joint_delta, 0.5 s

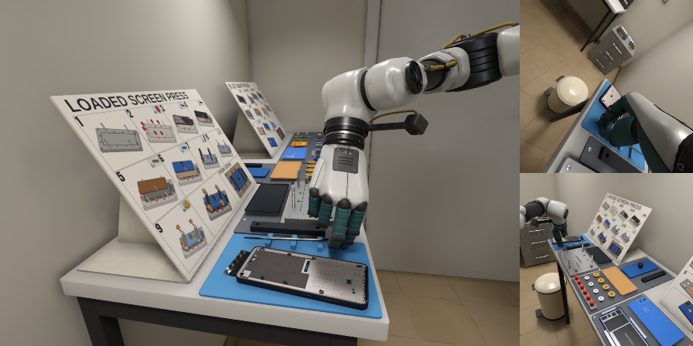R joints -1 78 100 92 -55 -44, 445 -495 14, 6 -16 -99, 71 70 -7, 0, tips 14 40 124, 24 51 125, 6 53 125, -10 43 56, -22 42 51. Torso joints 273. Base. Camera 731 -255 240, -51 -80 -31, -83 55 -6

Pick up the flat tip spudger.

R500499500499500500512t500493500i501511500m500506500r500498504l500499503 B500500500
